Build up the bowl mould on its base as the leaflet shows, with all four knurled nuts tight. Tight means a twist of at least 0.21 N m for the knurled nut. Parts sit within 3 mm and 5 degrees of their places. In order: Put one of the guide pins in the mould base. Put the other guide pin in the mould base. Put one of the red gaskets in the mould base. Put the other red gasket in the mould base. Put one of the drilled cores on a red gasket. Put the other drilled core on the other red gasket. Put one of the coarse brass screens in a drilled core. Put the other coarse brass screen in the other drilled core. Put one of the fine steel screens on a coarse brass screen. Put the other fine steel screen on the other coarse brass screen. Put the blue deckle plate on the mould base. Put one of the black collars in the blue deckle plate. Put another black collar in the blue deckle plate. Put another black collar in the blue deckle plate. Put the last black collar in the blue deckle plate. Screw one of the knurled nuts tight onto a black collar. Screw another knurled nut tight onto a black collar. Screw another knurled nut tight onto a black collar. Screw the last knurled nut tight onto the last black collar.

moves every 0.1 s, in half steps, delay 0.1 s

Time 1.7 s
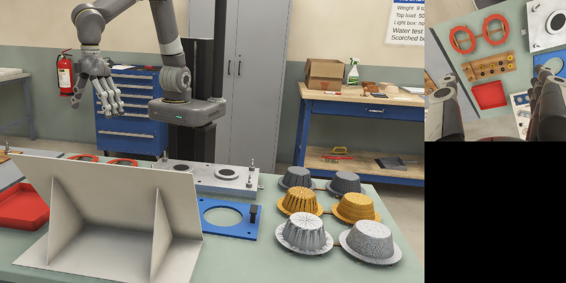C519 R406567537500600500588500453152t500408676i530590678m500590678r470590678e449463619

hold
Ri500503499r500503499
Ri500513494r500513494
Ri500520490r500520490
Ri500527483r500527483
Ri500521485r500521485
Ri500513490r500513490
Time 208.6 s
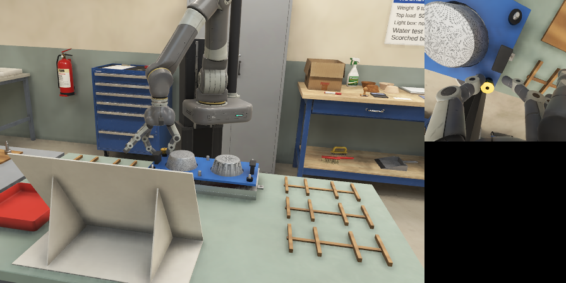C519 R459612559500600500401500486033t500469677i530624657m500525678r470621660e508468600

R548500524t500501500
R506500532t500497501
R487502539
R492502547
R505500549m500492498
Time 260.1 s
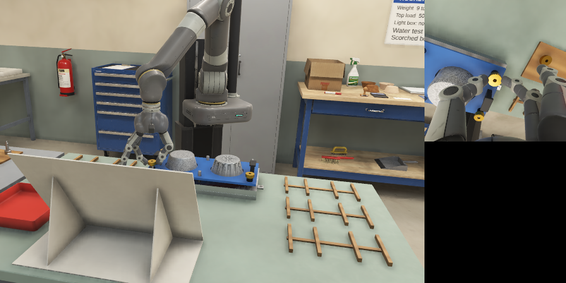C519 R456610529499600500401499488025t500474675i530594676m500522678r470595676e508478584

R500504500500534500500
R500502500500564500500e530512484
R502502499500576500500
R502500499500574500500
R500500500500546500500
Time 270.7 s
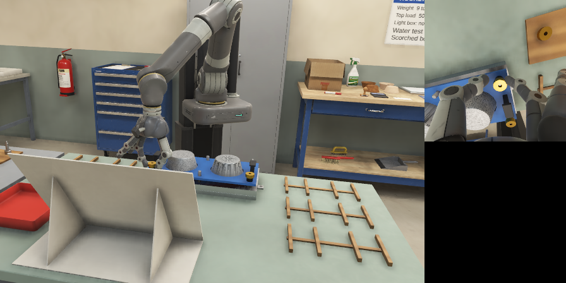C519 R457612527500600500412500547034t500474676i530625657m500531679r470625656e516483579

R527500528m500489498
R485500533m500488497
R444500535m500491498
R450500510m500499500
R477500479m500503501
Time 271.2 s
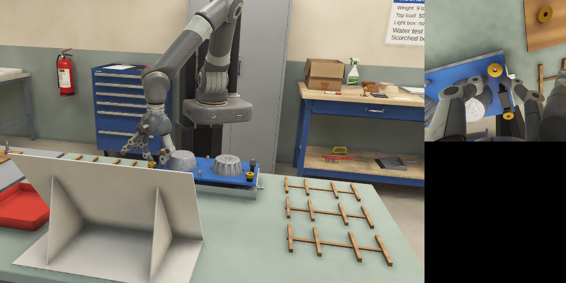C519 R456613536500600500412500547025t500474676i530625657m500522677r470625656e515479583

R485500460
R474500455
R463500464t500507498
R469500472t500510497m500501500
R511500469t500511497
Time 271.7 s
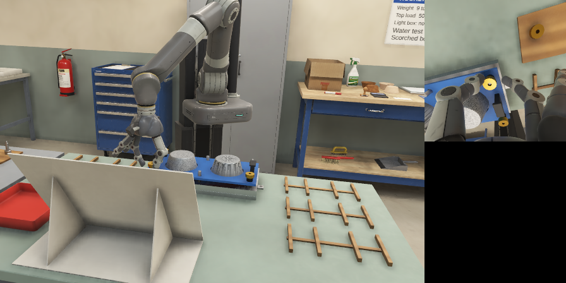C519 R451613528500600500412500547035t500466677i530625657m500524678r470625656e512484577

R554500466t500510498
R553500490t500503500
R525500522t500498501
R513500539
R521500541m500495499
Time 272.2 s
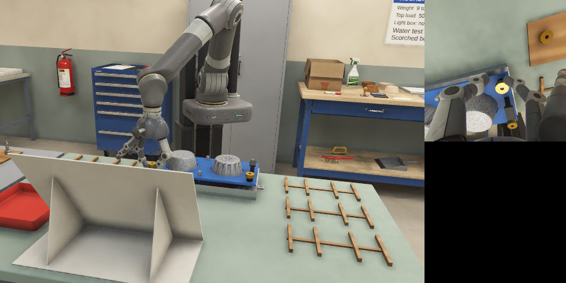C519 R457613524499600500412499547031t500476675i530625657m500530679r470625656e516484578

R533500534m500492498
R527502528m500489498
R485500533m500488497
R444500535m500491498
R450500510m500500501
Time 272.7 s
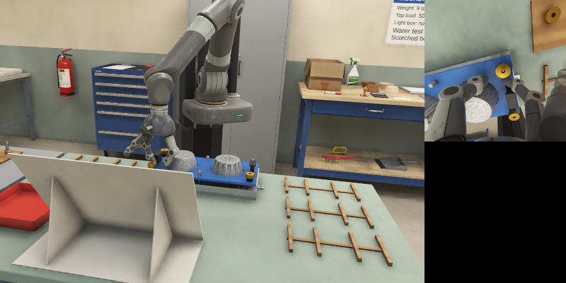C519 R462613533500600500412500547029t500473676i530625657m500525678r470625656e517479583

R476500477m500503501
R486498459
R479500454t500504499m500502500
R469500465t500507498
R474498474t500509498
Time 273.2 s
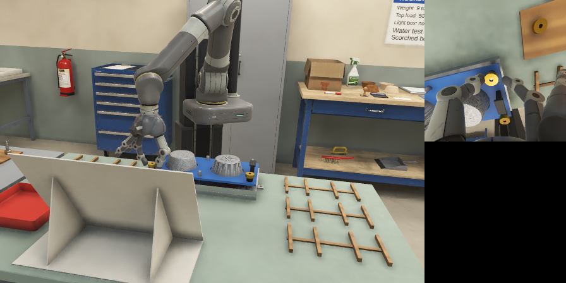C519 R453613530500600500411500546035t500467677i530625657m500524678r470625656e513483579

R509498473t500510497
R543500471t500509498
R545500493t500502500
R523500521t500498501
R512500535
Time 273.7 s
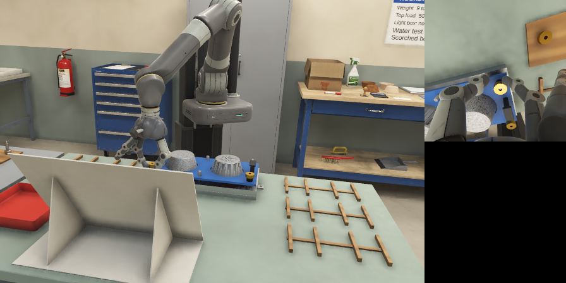C519 R457613523500600500412500547027t500476675i530625657m500526678r470625656e516485577

R520500539m500496499
R527500532m500493498
R521500527500498500500t500499500m500491498
R485500528500488500500m500490498
R451500528500478500500m500492498
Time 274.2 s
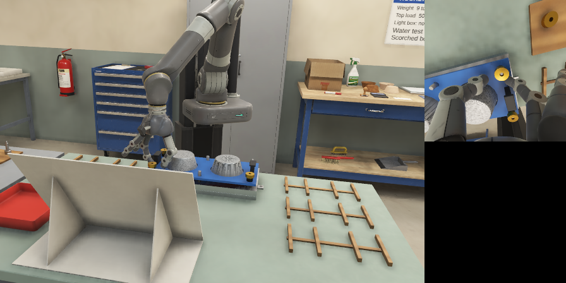C519 R460613531500600500412500547033t500474676i530625657m500530679r470625656e517480583

R454500505502472499500m500499500
R481500477502472499500m500502501
R504500465500472500500m500503501
R510500463498474501500
R506500480498484501500t500503499
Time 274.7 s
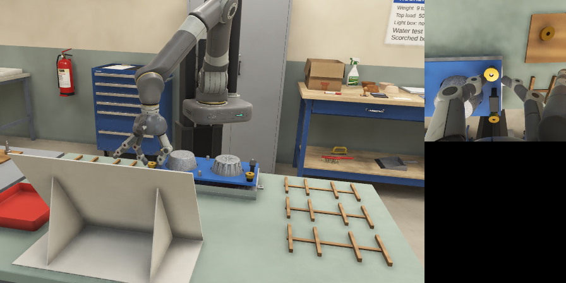C519 R455613532501600500403501522030t500470676i530625657m500524678r470625656e511480582

Rt500504499m500501500
hold
Rt500502500
hold
hold
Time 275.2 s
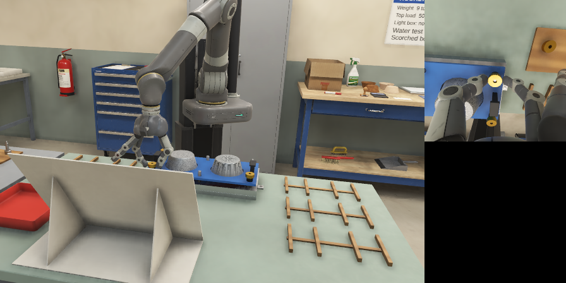C519 R456613529500600500401500516029t500473676i530625657m500525678r470625656e511480581

R500500500500502500500t500501500m500495500
R500500500500504500500t500500499
Rt500501500m500499500
R500500500t500512496i500498502m500485494r500496503
Rt500523492i500495505m500469486r500493506
Rt500530487i500492507m500458478r500493506
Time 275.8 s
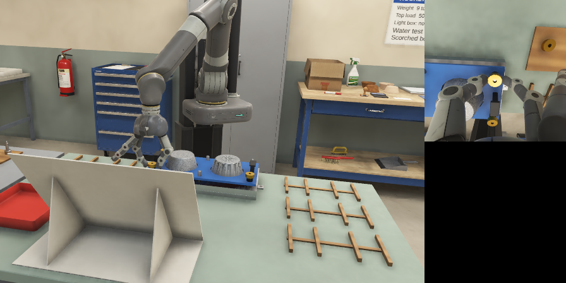C519 R456613529500600499402500517026t500474676i530624657m500523678r470624658e511480581

Ri500492506m500459478r500492506
Rt500529487i500492506m500458478r500492506
Ri500492506r500492506
Ri500492505r500492505
Ri500492505r500492505
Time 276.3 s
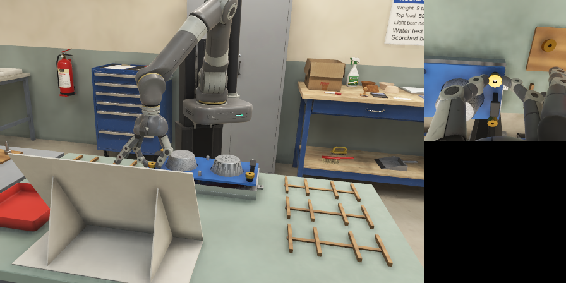C519 R456613529500600500402500517023t500475675i530613667m500522677r470612667e511480581

Rr500492505
R500498500500504500500i500494503r500492505
R500498500500522500500
R500498500500540500500i500495503
R500498500500548500500i500495502
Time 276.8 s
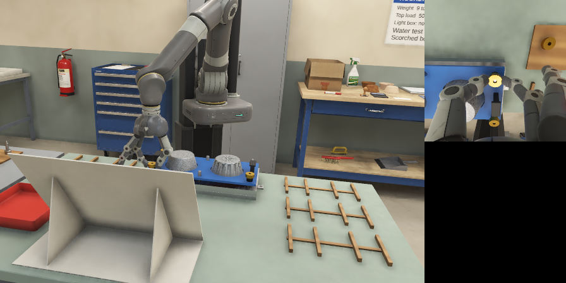C519 R456613529500600500403500524023t500476675i530602673m500522677r470600674e512481581

R500498500500550500500
R500498500500550500500e525516487
R500500500500548500500i500497501m500459478
R500500500500548500500
R498498501500550500500
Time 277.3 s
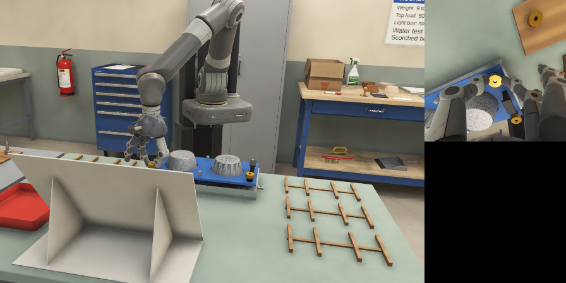C519 R456613529500600500424500565022t500476675i530596675m500521677r470599675e518484578

R501498502500550500500
R500500500499546498500
R500500500499530498500
hold
hold
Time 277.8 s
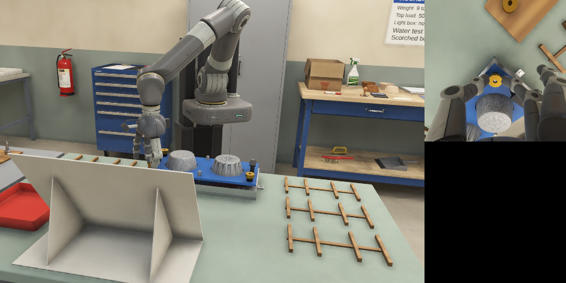C519 R456613529500600500455500589022t500476675i530594676m500522677r470599675e523487575

hold
R501500502500500500500t500515495m500477491
R503500501500498500500t500501500m500499500
Rt500499500m500501500
Rt500497500m500502500
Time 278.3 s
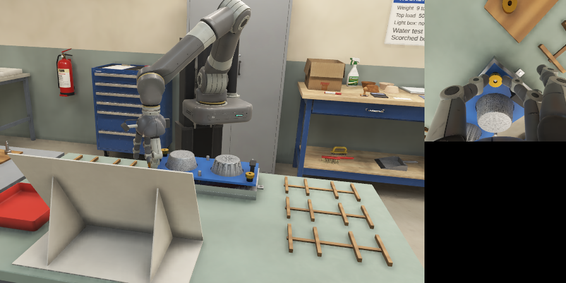C519 R456613529500600500454500589025t500475676i530594676m500524678r470599675e523487575

Rt500496500m500502500
R500500500500494500500t500494500i500509496m500505500r500507496
R500500500500456500500t500496500i500519490m500505500r500515491
R500498500500418500500i500520488m500503500r500519487
R498498501500402500500t500499500i500516489r500516488
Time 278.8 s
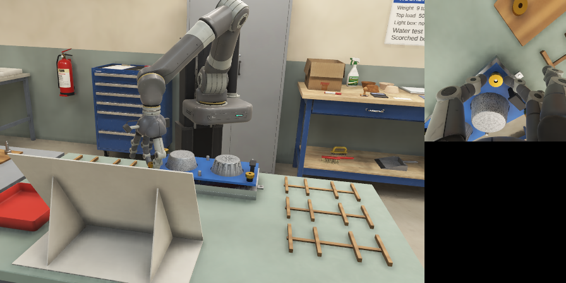C519 R456613529500600500435500576037t500469676i530608670m500529678r470609669e521486576

R498498501500406500500i500512491r500510492
R500500500500442500500i500509493r500507494
R500500500500480500500
Ri500502498
hold
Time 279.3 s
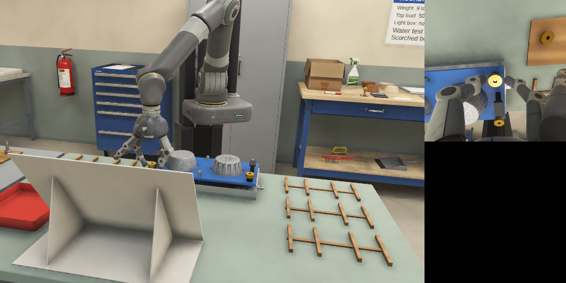C519 R456613529500600500405500530038t500469676i530624658m500530678r470624658e513481580

Ri500501499
hold
hold
R500502500
hold
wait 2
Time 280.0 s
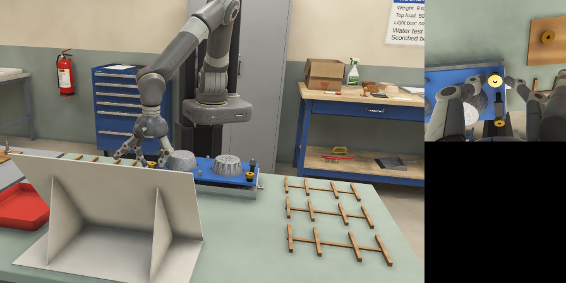C519 R456613529500600500405500531038t500469676i530625657m500530678r470624657e513482580

R500498500500502500500t500505500m500495500
R500500500500504500500
R500500500t500505500m500495500
Rt500505500m500495500
Rt500505500m500495500
Rt500504499i500499501m500493498
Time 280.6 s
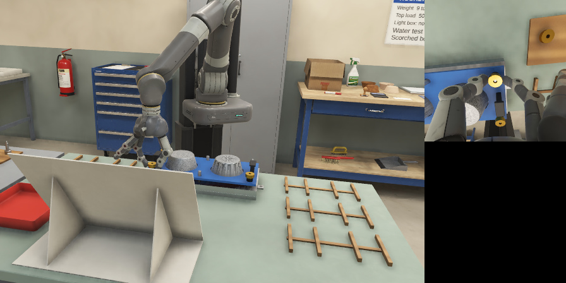C519 R456613529500600500405500533027t500474676i530625657m500524679r470624657e513482580

Rt500515494i500495505m500476490r500495505
Rt500525489i500493506m500462481r500493506
Rt500528487i500492507m500458477r500493506
Rt500528487i500491507m500458477r500492506
Ri500493505r500492506
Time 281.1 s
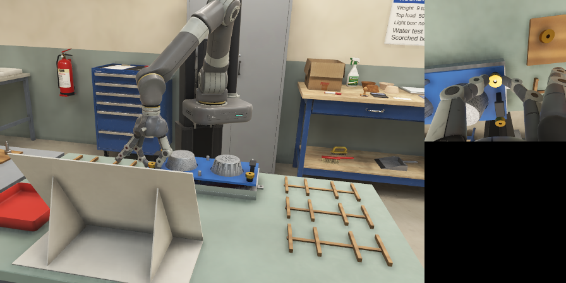C519 R456613529500600500405500533022t500476675i530616665m500522678r470617663e513482580

Ri500494504r500492506
Ri500496503r500492505
Ri500495503r500493504
hold
R500496500i500498501r500494503
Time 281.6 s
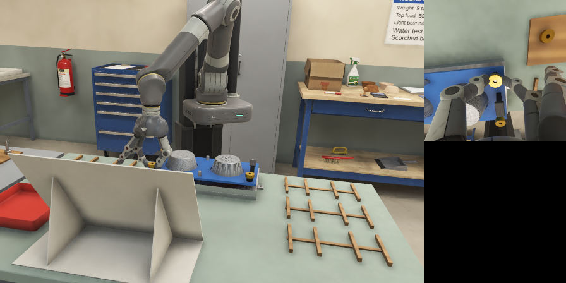C519 R456613529500600500406500533022t500476675i530608670m500522678r470606671e513482580

Ri500497501r500494503
hold
Ri500496502r500495502
Ri500494503r500496502
R500496500500512500500
R500496500500532500500
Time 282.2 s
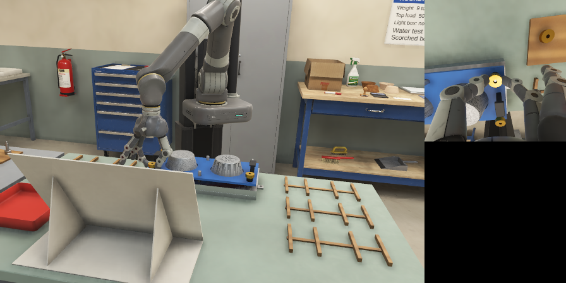C519 R456613529500600500406500533022t500476675i530600674m500522678r470597675e514482580

R500496500500546500500i500497501r500498500
R500496500500552500500
R500498500500554500500
R500498500499554498500
R503498505499540498500
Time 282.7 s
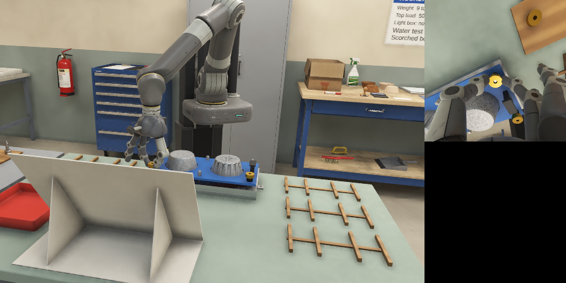C519 R456613529499600500423500564023t500476675i530595676m500522678r470594676e518485577

R506498506500520500500
hold
hold
R502498503
R500498500
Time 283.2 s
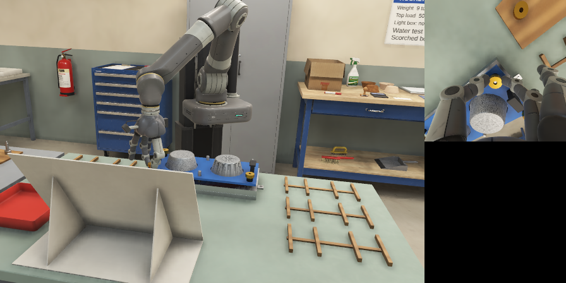C519 R455613529499600499440500580022t500477675i530595676m500522678r470594676e520486576

hold
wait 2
Rt500520492i500499500m500467485
R502496503t500507498i500499500m500488496
Rt500499500i500501500m500501500
R502494503t500498500i500501500m500502500
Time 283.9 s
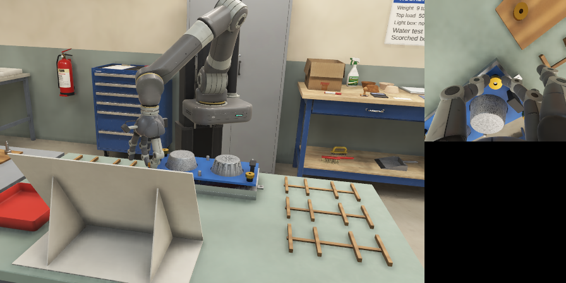C519 R455613528500600500440500580022t500477675i530594676m500522678r470594676e520486576

R501484502t500497499m500502499
R501476502t500497499m500503499
R500474500t500494500i500514492m500506500r500514493
R494480499502498499500i500519489r500517491
R479490492502490499500t500496501i500520488r500521488
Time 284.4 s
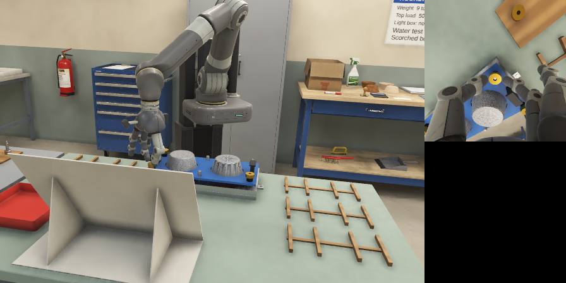C519 R455608529500600499440500580032t500472675i530598675m500527678r470597675e521484578

R457498484501482502500i500516489r500514491
R431508477501474502500i500510492r500512491
R414518471501466502500t500499500i500506495r500508494
R408532470501464502500i500503497
R408542470501466502500r500502498
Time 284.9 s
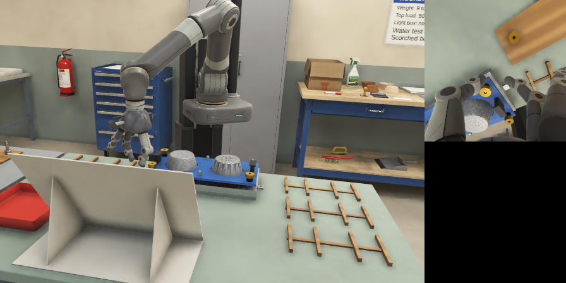C519 R441609524499600501425498566039t500468676i530622660m500530678r470622659e510489572

R420546474499470503500r500501499
R434546477499474503500i500504497
R455534485498482501500r500503497
R473520491498490501500i500502498
R490508495
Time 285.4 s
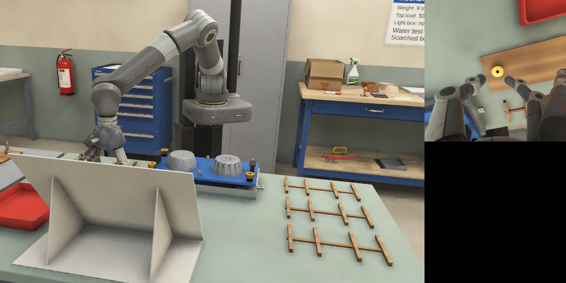C519 R421620517498600502410497544040t500468676i530624657m500530678r470623659e493501563

Rr500504497
R500500500498500501500
Rr500502498
R501502502
R501510502
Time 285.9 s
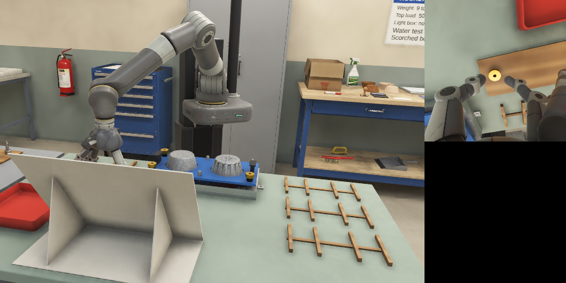C519 R419621517497600501410497543040t500468676i530625657m500530678r470625657e492502563

R500518500
R500522500
R500520500
R500514500
R500508500
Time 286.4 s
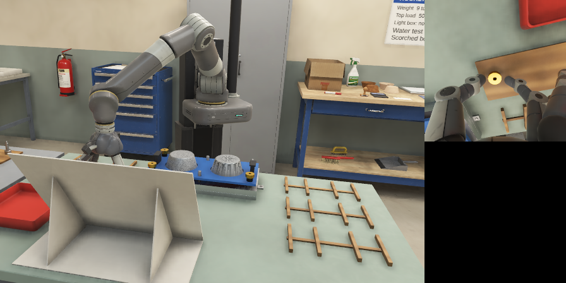C519 R419626517497600501410497543040t500468676i530625657m500530678r470625657e491504562

hold
hold
hold
R500500500t500504500m500495500
R500502500
Rt500504500m500495500
